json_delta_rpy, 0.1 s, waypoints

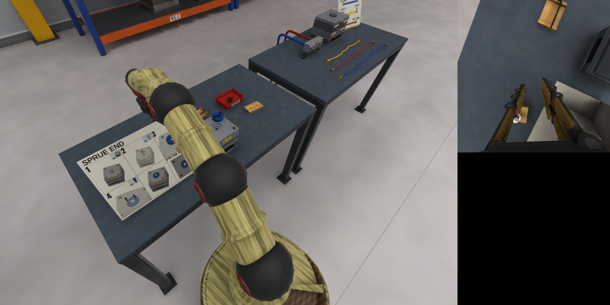R 811 -244 130, 5 -16 -99, -94 -35 1, 36. Camera 32 132 909, 41 -46 -79, -75 -66 0

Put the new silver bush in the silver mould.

{"arm": {"position": {"x": 8.6, "y": 77.7, "z": 2.9}, "rotation": {"roll": 5.7, "pitch": 1.4, "yaw": 1.5}}}
